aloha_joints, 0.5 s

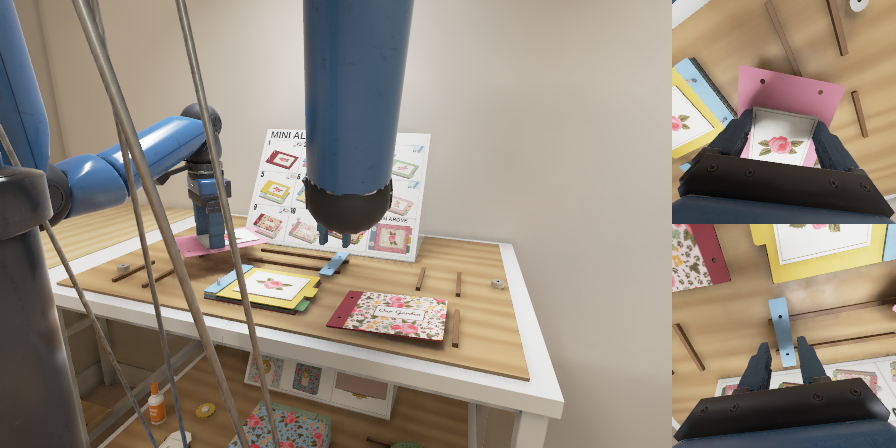R joints -20 12 96 0 -108 21, 479 -69 68, 0 -1 -100, 1 100 -1, 38. L joints -7 -3 114 0 -111 -32, 409 178 69, 0 1 -100, 62 79 1, 84. Torso joints 714. Base. Camera -222 -291 316, 92 29 -28, 30 -95 1
[-0.120, -0.046, 1.982, -0.007, -1.933, -0.551, 0.89, -0.353, 0.210, 1.668, -0.004, -1.883, 0.358, 0.40, 0.714, 0.000, 0.000, 0.000]

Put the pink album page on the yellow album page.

[-0.499, -0.084, 2.018, -0.004, -1.936, -0.800, 0.78, -0.352, 0.210, 1.667, -0.005, -1.881, 0.358, 0.40, 0.714, 0.000, 0.000, 0.000]
